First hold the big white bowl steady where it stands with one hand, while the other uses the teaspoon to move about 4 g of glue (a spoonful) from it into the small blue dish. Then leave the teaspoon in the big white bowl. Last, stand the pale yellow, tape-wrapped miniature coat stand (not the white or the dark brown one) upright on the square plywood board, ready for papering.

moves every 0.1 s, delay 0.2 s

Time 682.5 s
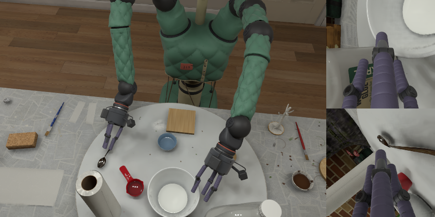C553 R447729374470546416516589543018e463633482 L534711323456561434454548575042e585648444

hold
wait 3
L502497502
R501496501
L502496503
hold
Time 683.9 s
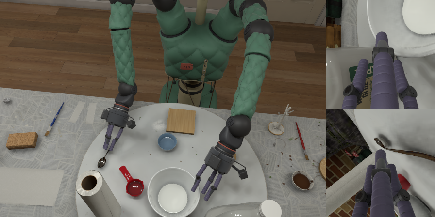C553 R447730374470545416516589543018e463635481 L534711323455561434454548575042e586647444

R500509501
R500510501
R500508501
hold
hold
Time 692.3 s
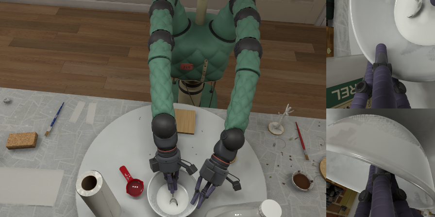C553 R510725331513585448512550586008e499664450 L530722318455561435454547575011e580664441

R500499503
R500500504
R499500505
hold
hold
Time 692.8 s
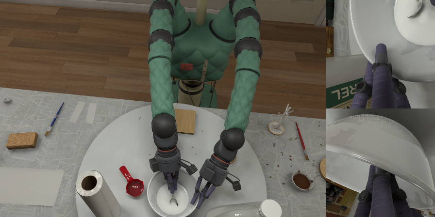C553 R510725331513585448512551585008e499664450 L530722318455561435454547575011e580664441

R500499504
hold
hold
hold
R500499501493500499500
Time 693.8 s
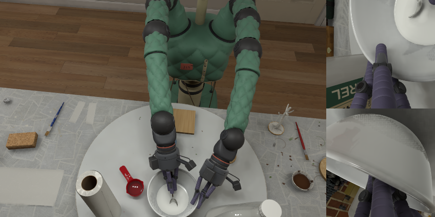C553 R510724331514575436512563577008e495655453 L530722318455561434454548575011e580664441

R499487499488490501500
R498486500490490501500
R498488502492490502500
R498487503494489503500
R496485505495486504500
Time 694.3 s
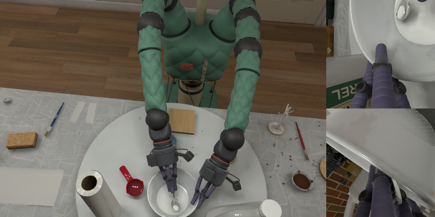C553 R510720330523561424503577563008e489649457 L530722318455561434454548575011e580664441

R495482508494482505500
R491478514493480506500
R487475520493479507500
R484477522494481506500
R485480521495484505500
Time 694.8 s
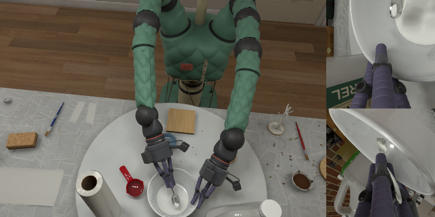C553 R508714332535557426485582556008e486650460 L530722318455561434454548575011e580664441

R490488516
hold
R499497504500498501500
R500498502
hold
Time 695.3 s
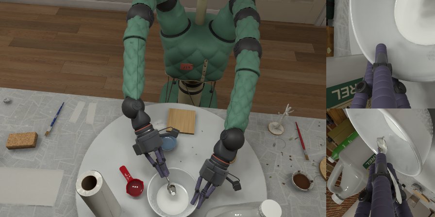C553 R503709338544555429472583548008e480646465 L530722318455561434454548575011e580664441

hold
hold
hold
hold
hold
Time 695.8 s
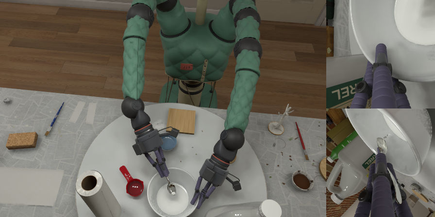C553 R503709338544556430471583548008e480646465 L530722318455561434454548575011e580664441

hold
hold
hold
hold
hold
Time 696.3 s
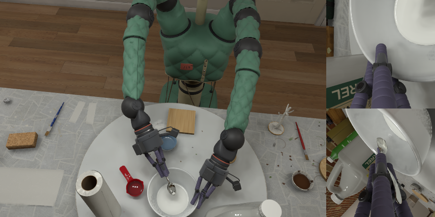C553 R503709338544556430471583548008e480646465 L530722318455561434454548575011e580664441

hold
hold
hold
hold
hold
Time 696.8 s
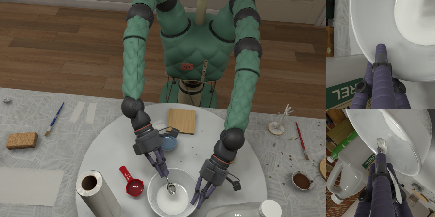C553 R503709338544556430471583548008e480646465 L530722318455561434454548575011e580664441

hold
hold
hold
hold
hold
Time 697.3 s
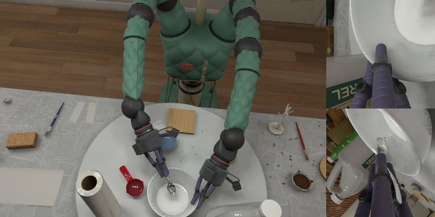C553 R503709338544556430471583548008e480646465 L530722318455561434454548575011e580664441

hold
R500497507499499500500
R499495514
R497492527498497499500
R496489537498496499500
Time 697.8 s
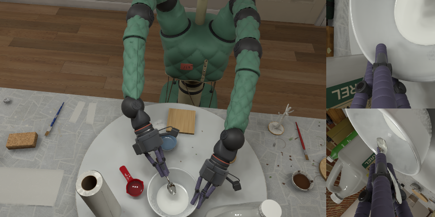C553 R503708339544556430471583547008e480646465 L530722318455561434454548575011e580664441

R494487546497495498500
R495486550497495498500
R495490553498494498500
R495494553498494499500
R495501554500494500500
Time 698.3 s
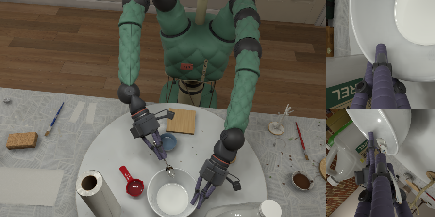C553 R501704355549552430470585543008e476638476 L530722318455561434454548575011e580664441

R495507553501494501500
R495512552502493501500
R496516551503493502500
R496519546505494504500
R498522541507494506500
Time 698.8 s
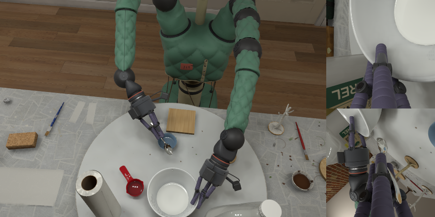C553 R499706375554552434466585540008e472631491 L530722318455561434454548575011e580664441

R500524532510495509500
R502526525512496510500
R503524516513497512500
R503522509513498512500
R503518503510499510500
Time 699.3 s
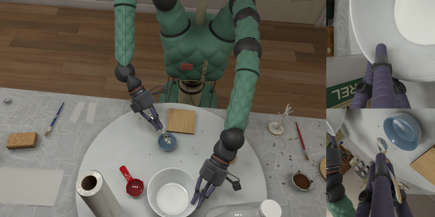C553 R498716389552564444456576547008e470627496 L530722318455561434454548575011e580664441

R503513500508500508500
R502509500507500507500
R501504500508500508500
R501501500509500509500
R502500501510500509500
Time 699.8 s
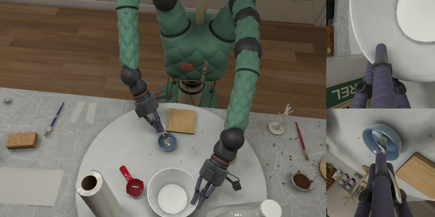C553 R499723390544577454446563556008e471625491 L530722318455561434454548575011e580664441

R501500500510500510500
R501499500510500510500
R500499500510500510500
R501498500509500510500
R500498500508501508500
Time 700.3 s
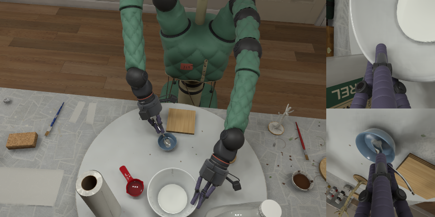C553 R499723390534588465439548563008e474623486 L530722318455561434454548575011e580664441

R501499501506501506500
hold
R501499501502500502500
hold
hold
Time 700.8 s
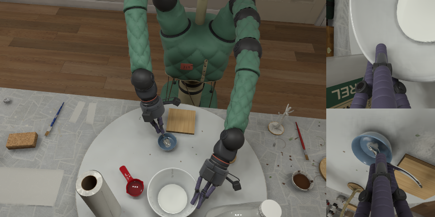C553 R499724390525593474436537568008e477623482 L530722318455561434454548575011e580664441

hold
hold
hold
R501498500
R501498499
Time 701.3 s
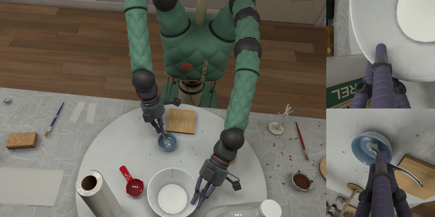C553 R499723390525593474436536568008e478624482 L530722318455561434454548575011e580664441

hold
hold
hold
hold
hold
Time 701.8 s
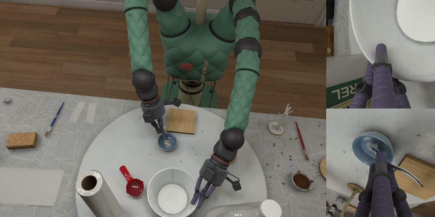C553 R500723389525593474436536568008e478624482 L530722318455561434454548575011e580664441

hold
hold
hold
hold
hold
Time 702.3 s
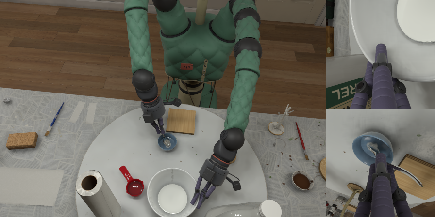C553 R500723389525593474436536568008e478624482 L530722318455561434454548575011e580664441

hold
R500493502498501499500
R500487502497502498500
R500477502495504496500
R500469500493506494500
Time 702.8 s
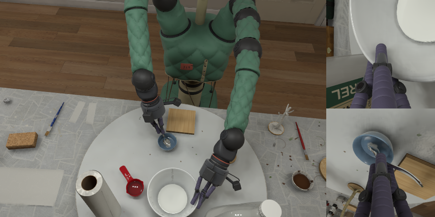C553 R500723389525593473436537568008e478624482 L530722318455561434454548575011e580664441

R502463490492509493500
R504461477491512493500
R507462462492514493500
R509464449492516494500
R510471442494518494500
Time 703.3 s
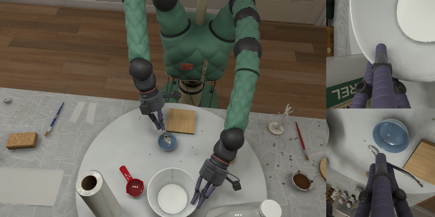C553 R500710385528588461447548570008e477618488 L530722318455561434454548575011e580664441

R512479437495520494500
R512487435497521494500
R513494433498522493500
R513499434499522493500
R513504437500522493500
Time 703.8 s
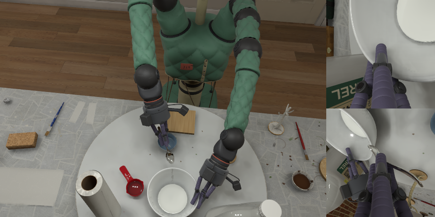C553 R504701361524583449470556577008e482623478 L530722318455561434454548575011e580664441

R512512444501521494500
R510521454501519495500
R508531465502517496500
R507537474503514497500
R506538483503511498500
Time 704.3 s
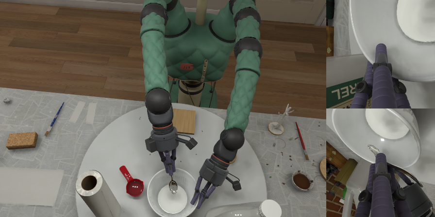C553 R508705338516582445498556583008e493642460 L530722318455561434454548575011e580663441

R504536490502508499500
R502530496501505499500
R501523499
R500515501500501500500
R500509502
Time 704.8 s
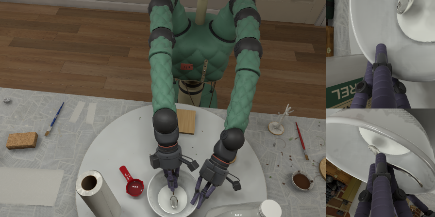C553 R510720331511584446511553584008e500662452 L530722318455561434454548575011e580663441

R500504502
hold
hold
hold
hold
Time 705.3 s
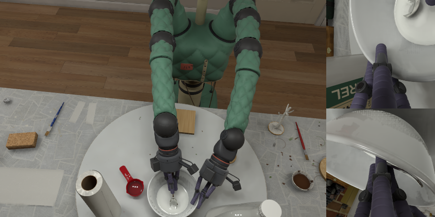C553 R510723330511584446511553584008e501665451 L530722318455561434454548575011e580663441

hold
R499499504
R499499505
hold
hold
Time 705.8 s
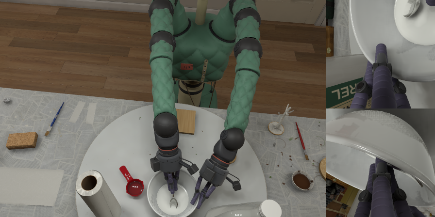C553 R510724331511584446511553584008e501665451 L530722318455561434454548575011e580664441

hold
R500498503
hold
hold
R500495502495499500500e493486503
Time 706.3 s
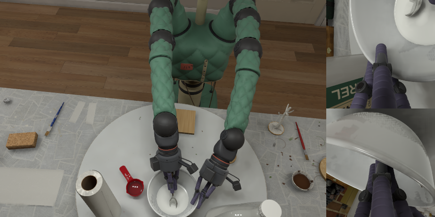C553 R510724331511584446511553584008e500664451 L530722318455561434454548575011e580664441

R499492501489498500500e485469509
R499489502484497500500
R499488503482496500500
R500488503481496500500
R500487502481496500500
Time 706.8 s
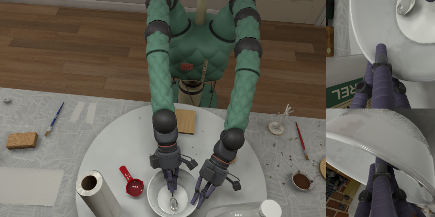C553 R510722331512577437509562578008e496656454 L530722318455561434454548575011e580664441

R500487502481496500500e490493513
R500488503484495500500e491497510
R500490503488495501500
R498491502491495502500e494501503
R498492501493494502500e497510504
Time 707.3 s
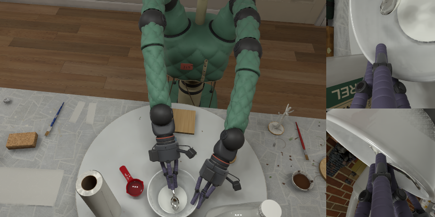C553 R510718331517559421505579561008e491648460 L530722318455561434454548575011e580664441

R498492500494494502500e500517506
R499491500494493502500e502522509
R500491501494493502500
R499491501494493501500
R499492501494493501500
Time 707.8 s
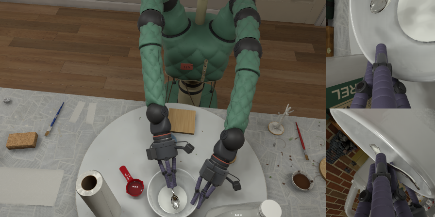C553 R509715331521552418498585553008e490651463 L530722318455561434454548575011e580664441

R499492501494493501500
R497490504494489503500e496516504
R491484511494480504500e484507502
R487481515494476505500e477499500
R488484513495480503500e480500498
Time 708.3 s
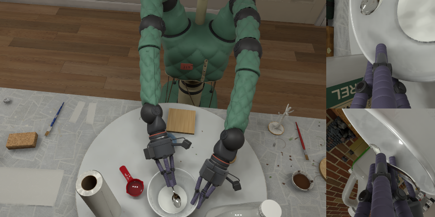C553 R509712332530547417490588546008e491659467 L530722318455561434454548575011e580664441

Re488500497
hold
hold
hold
hold
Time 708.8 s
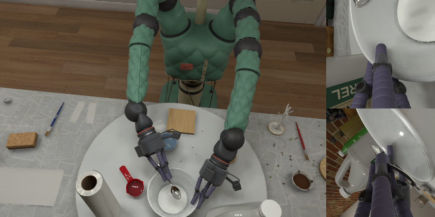C553 R505708335545544422478590538008e484658467 L530722318455561434454548575011e580664441

R498499504501499501500 L500497503498500498500
R495499506503498502500 L499495505495500497500
R491498510505496503500 L497490507490500494500
R488498514506495505500 L496486510486500492500
R485498516507494506500 L495484511483500491500
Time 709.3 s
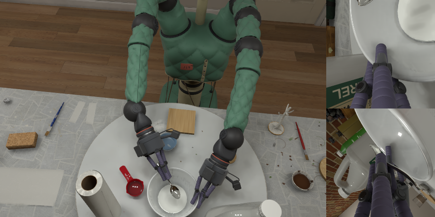C553 R505709336545546424477589540008e484657467 L530721318456560433455550574011e580662441

R485499517508493506500 L495484511483501490500
R485499516508493506500 L496485511483501490500e494498515
R486500516508493506500 L497486510484500490500e493511521
R486499515508494506500 L498487511484500491500e491521524
R485499516508493506500 L498487512482499490500e490523525
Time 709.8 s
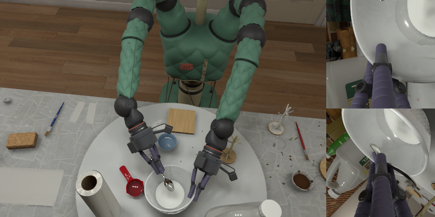C553 R499709342548557433466582545008e479652467 L527716322462549422462569562011e581652445

R484499517508493506500 L496488513481500489500e490524525
R487504515508492506500 L495489514480500489500e491521521
R491510511508493506500 L495490513480500489500
R498521503506495504500 L496492510483500491500
R505531497504497503500 L497494508487500493500
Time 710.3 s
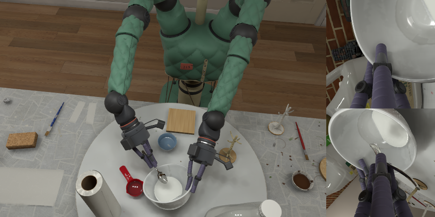C553 R493709347549567444455574550008e476649467 L525712327468534412472586543011e577659456

R509535493 L499496504
R509533492 L500497502
R508527493499500500500
R507521494
R507514495499500499500
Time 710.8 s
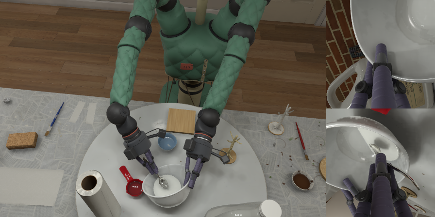C553 R494722346548571449451570552008e477657462 L524711330469524408478592532011e576661460

R506508496
hold
hold
R501499501
hold
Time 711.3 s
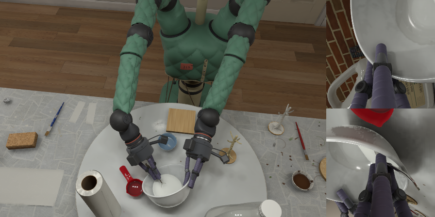C553 R496727343549571449452571551008e479663459 L524710330469524408478592531011e576661460

hold
hold
hold
R501498500
hold
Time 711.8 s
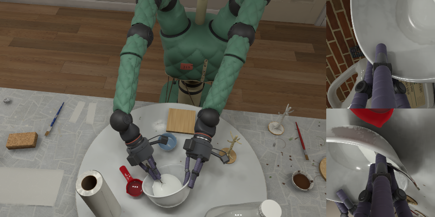C553 R496727343549570449452571551008e479663459 L524710330469524408478592531011e576661460

hold
hold
hold
hold
R503498501496500497500
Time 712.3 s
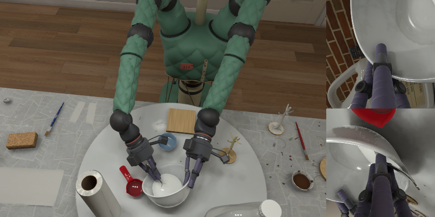C553 R496727343549570449452571551008e479663459 L524710330469524408478592531011e576661460

R504499501493500494500 L502498499499499499500
R505499502491500492500
R503496503490500491500 L503498498
R497484510487500488500 L503498498498499499500
R487471515484501485500e481493521
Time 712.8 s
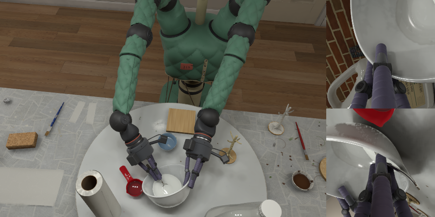C553 R497728343553564444456577546008e478664460 L524710330469524408479592531011e576661460

R482458512482501483500 L503498498
R483452505482500483500 L503498498
R489457499486500487500 L505499495502499500500
R494466498491499492500 L506501493506499502500
R499478500 L508503489511499506500
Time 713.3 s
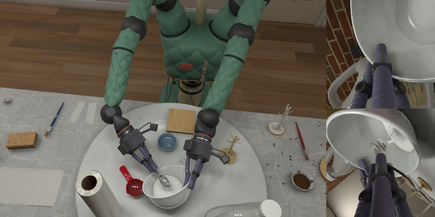C553 R493715346563538433473592528008e472662468 L524710329470524408478593531011e576662459

R500487501498500498500 L509506488516499509500
R501494501 L509508488518499510500
L508509489519500510500
L506509492516500509500
L505507495513501507500
